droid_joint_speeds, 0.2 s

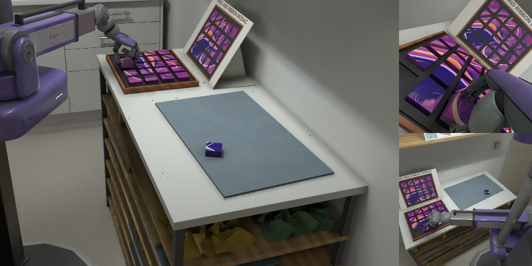R joints -90 83 123 -33 -63 64, 129 680 64, 0 0 -100, 81 59 0, 44, tips 16 16 122, 24 75 123, 7 75 123, -8 29 64, -17 31 56. Torso joints 695. Base. Camera 893 -1068 827, -21 84 -50, 96 27 5

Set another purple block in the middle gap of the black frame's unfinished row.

[0.01, -0.01, 0.000, 0.00, 0.01, 0.00, 0.68, 0.000, 0.000, 0.000, 0.000, 0.000, 0.000, 0.000, 0.000, 0.000, 0.000, 0.000, 0.000, 0.000, 0.000, 0.000, 0.000, 0.000, 0.000, 0.00]
